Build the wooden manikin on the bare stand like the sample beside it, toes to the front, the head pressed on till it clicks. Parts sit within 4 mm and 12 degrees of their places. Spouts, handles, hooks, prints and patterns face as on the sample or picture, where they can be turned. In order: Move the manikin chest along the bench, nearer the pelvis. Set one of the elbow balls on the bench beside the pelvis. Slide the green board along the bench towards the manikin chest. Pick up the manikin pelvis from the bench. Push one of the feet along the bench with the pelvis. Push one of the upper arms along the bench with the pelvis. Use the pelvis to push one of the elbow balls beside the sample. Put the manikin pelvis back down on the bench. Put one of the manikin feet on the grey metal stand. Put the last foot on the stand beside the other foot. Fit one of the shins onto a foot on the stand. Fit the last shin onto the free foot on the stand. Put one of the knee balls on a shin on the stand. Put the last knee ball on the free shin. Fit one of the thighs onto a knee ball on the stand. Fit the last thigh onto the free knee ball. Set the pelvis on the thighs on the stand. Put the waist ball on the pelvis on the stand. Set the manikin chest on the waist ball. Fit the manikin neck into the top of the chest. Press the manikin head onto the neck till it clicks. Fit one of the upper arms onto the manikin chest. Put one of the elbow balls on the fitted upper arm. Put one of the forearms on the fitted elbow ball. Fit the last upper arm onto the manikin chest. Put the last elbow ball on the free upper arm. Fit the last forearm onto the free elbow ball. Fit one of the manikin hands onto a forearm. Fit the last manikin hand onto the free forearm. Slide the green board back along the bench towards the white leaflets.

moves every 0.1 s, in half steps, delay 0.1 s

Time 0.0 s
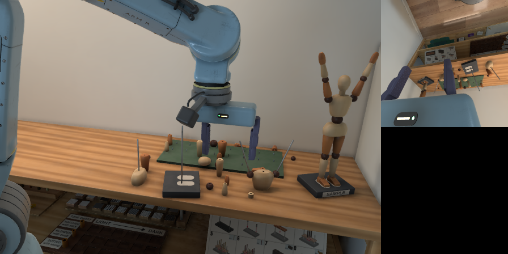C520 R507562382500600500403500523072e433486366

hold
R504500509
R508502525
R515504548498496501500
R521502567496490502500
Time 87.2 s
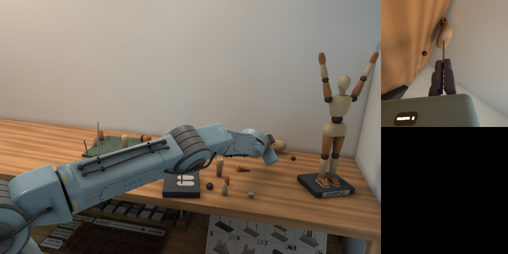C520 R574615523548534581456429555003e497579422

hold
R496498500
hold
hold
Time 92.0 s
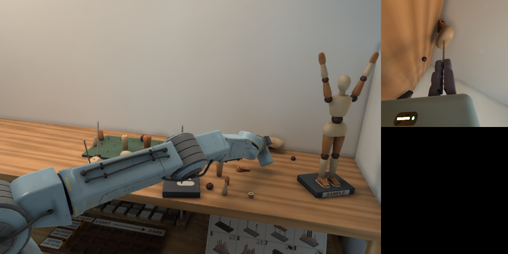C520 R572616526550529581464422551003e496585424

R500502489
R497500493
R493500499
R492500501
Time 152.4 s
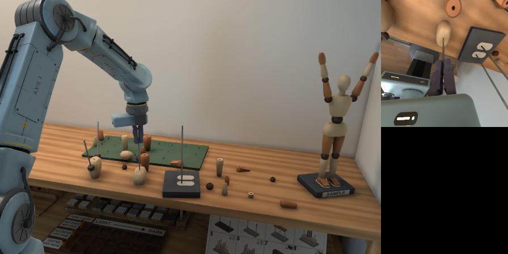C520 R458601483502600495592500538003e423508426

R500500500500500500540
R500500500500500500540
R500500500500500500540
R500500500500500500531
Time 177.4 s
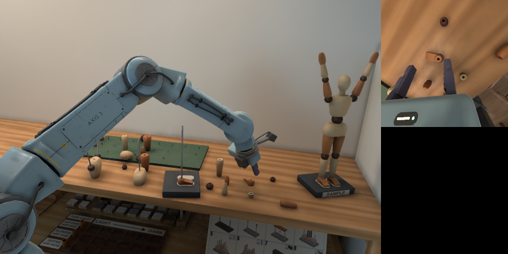C520 R553623478538589527556501417060e468541436

R490498496497544503500
R488504498497536503500
R491512499498522501500
R497516499e487524516
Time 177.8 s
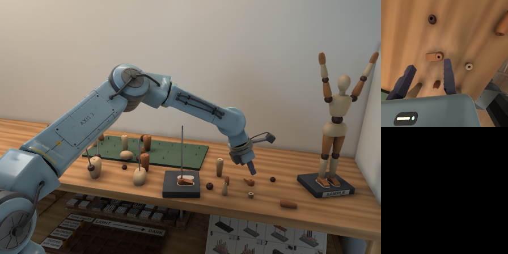C520 R551623477541590514530501404060e459547445

R500516500500502500500e494520511
R500512500
R500508500
hold
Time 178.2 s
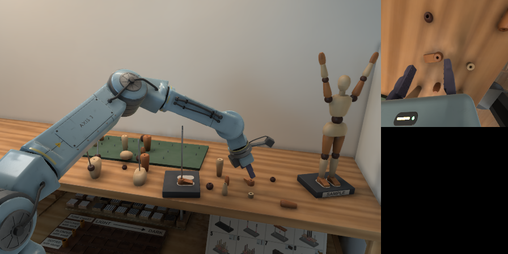C520 R551626477542590513527501404060e457551447

hold
hold
R503508503
R508518503500498500500
R510530504
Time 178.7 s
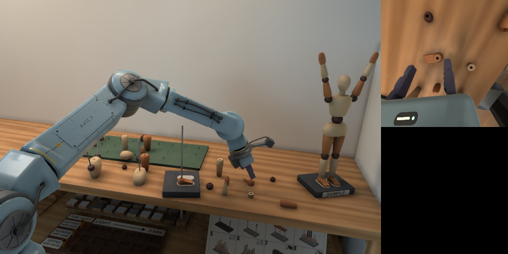C520 R551627477542590513528501404060e458552447

R511532506501498502500
R508528508
R502518506
R498510505
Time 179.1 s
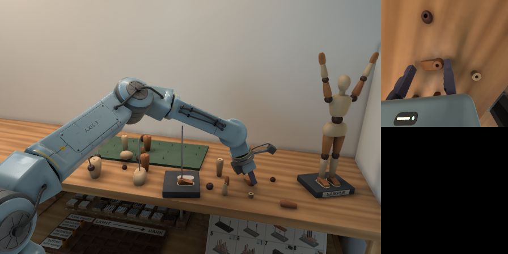C520 R553633478541590513529501404060e461557447

R500506504
hold
hold
R500500500
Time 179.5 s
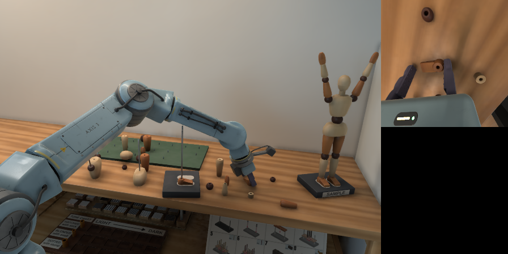C520 R553635479541590513529501404060e461558448

hold
R500500500500500500484
hold
hold
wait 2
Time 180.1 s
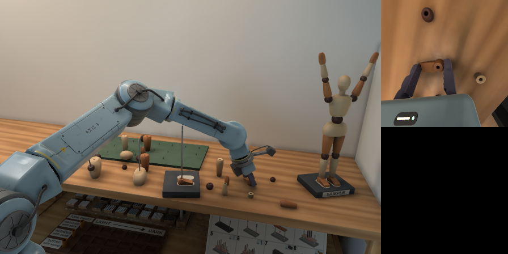C520 R553635479541590514529501404048e461558448

R500502500500500500494
R500498500
R499484498
R497466497497496499500
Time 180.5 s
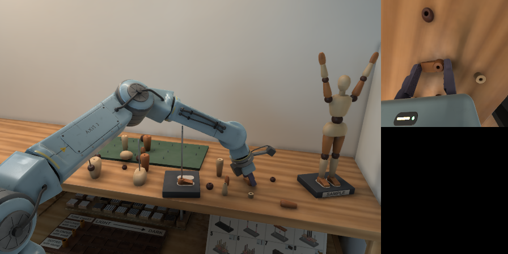C520 R553634479541590514529502404047e461558448

R488448492500486500500
R479440487500474500500
R475446482500462500500
R472456485498452501500
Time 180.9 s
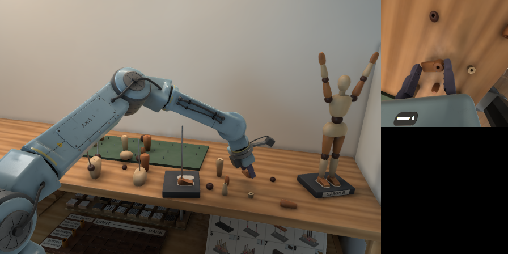C520 R551624477539590518539501408047e459548444

R473462487500446500500
R474466489501444502500
R474470489501440502500
R475472491501438502500
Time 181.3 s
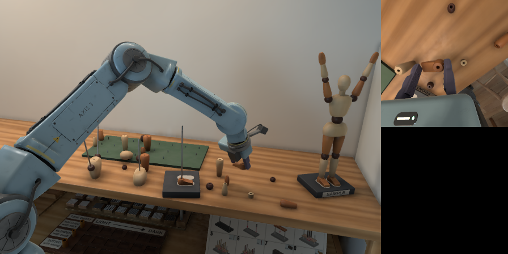C520 R545616475530590532571501430047e463532433

R473472492500436500500
R470472491498432501500
R468470490499428503500
R466470490501426502500
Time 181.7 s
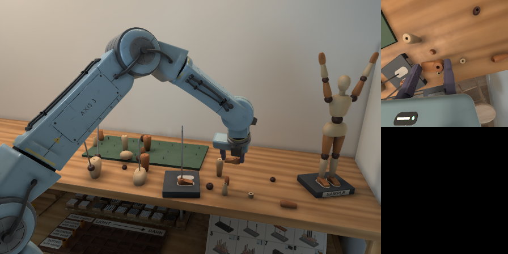C520 R538609473513590542596500471047e469523421

R463470489501424502500
R464470491498424501500
R464470491498422501500
R464470491499422503500
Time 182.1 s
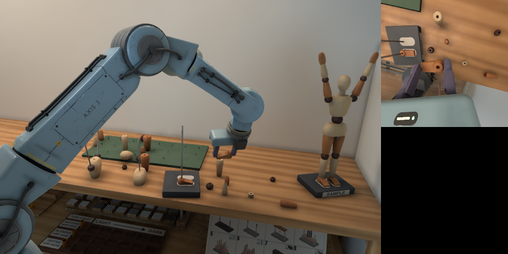C520 R530602471488590543596500527047e474521412

R464470491501424502500
R465472493500424500500
R463472494498424501500
R465472495498424501500
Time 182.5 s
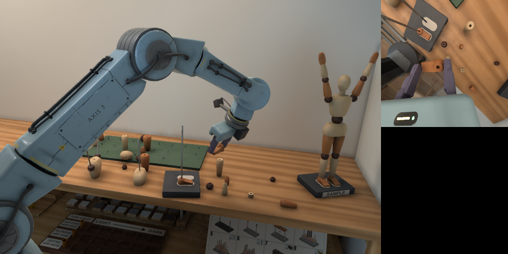C520 R522595469467589530566499575047e478522410

R466472497498424501500
R465472499498424501500
R466472501498426501500
R468474502500428500500
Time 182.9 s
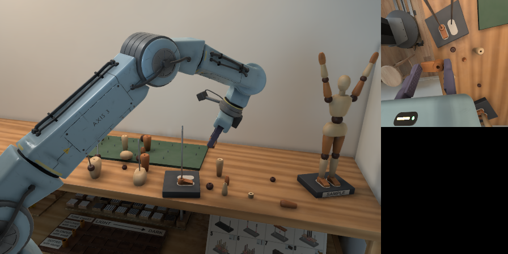C520 R515589468456590507514500599047e479525412

R469476504500428500500
R470476506500430500500
R473476507500432500500
R473476509500430500500
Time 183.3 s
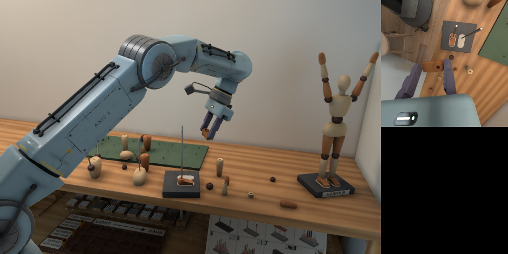C520 R508583469459590484462500592047e476527417

R472478511498428501500
R472478516498426501500
R472478520500424500500
R469478526500426500500
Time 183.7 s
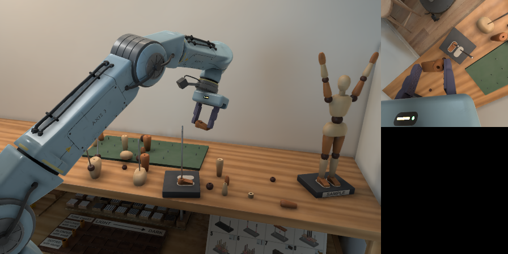C520 R502578471473590465420500559047e470527423

R464480534500430500500
R461488542500438500500
R466504542500456500500
R476522536500474500500e491518519
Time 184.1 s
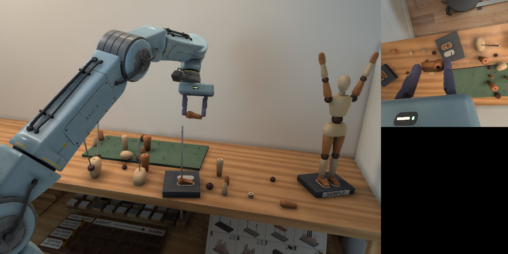C520 R495574478495590457401500512047e461525428

R489528520500488500500
R496526506
R498520501
R500514500
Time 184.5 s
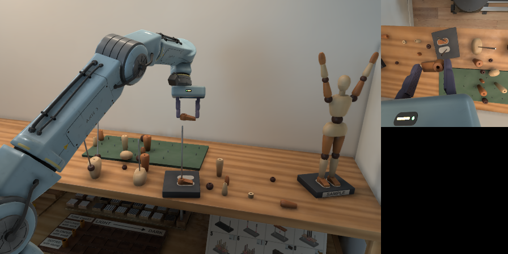C520 R491579483500590456400500499047e460528431

R500506500
hold
hold
hold
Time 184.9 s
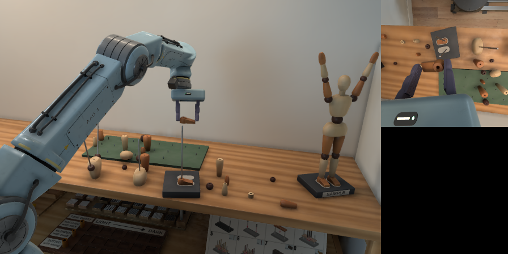C520 R491581483500590456400500499047e461528431

R499500492500498500500
R498500484502496499500
R497500482502496499500
R497500488
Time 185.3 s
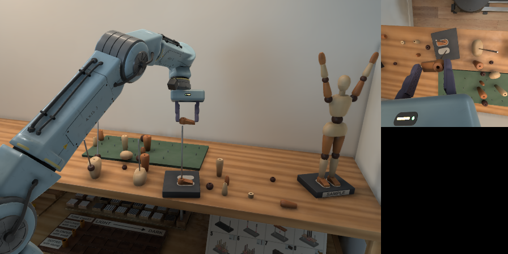C520 R491581481501590457400500497047e461526429

R498504494500498500500
R498504496
R499506498
R500508500
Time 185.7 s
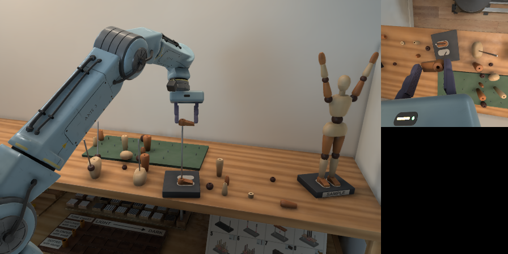C520 R490582480502590457400500496047e461524427

R500512500
R500512500
R500508500
hold
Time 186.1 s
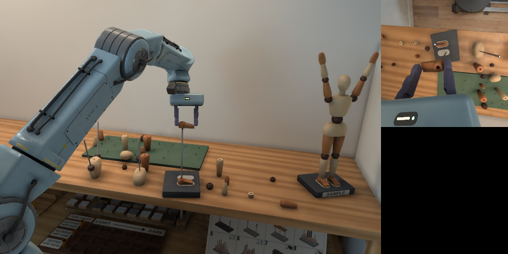C520 R491584480502590457400501496047e461524427

hold
R500514500
R500532500
R500558500
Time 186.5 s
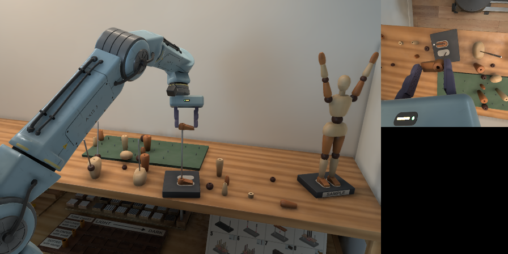C520 R490586480502590457400501496047e462525427

R500576500
R501588502
R501592502
R500594500
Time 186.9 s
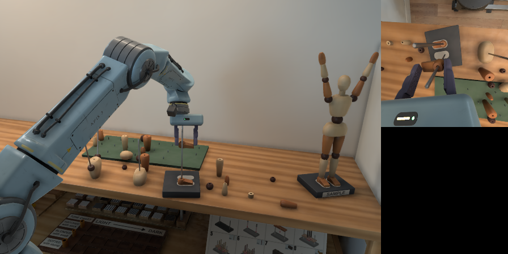C520 R491603480502590457400500496047e465529429

R500590500e525542513
R500580500
R500566500
R498546501
